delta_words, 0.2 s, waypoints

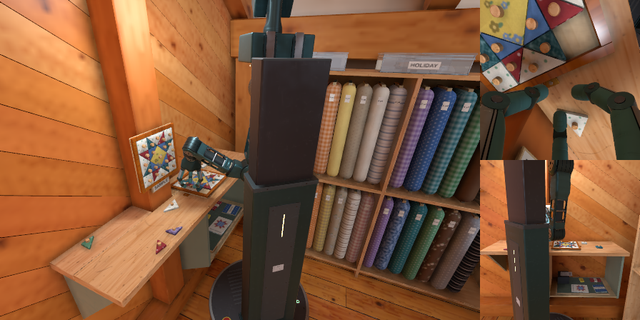R -231 560 934, -15 99 6, 14 8 -99, 34, tips 0 -25 152, 22 12 152, -22 13 152. Base. Camera 635, 0 42 91, 100 -1 0

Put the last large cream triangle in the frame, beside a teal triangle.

R left 29 down 4 near 44 tipaway 1 ccw 4 tipleft 3 open 1t500501500i501500500m500500500 B500500500
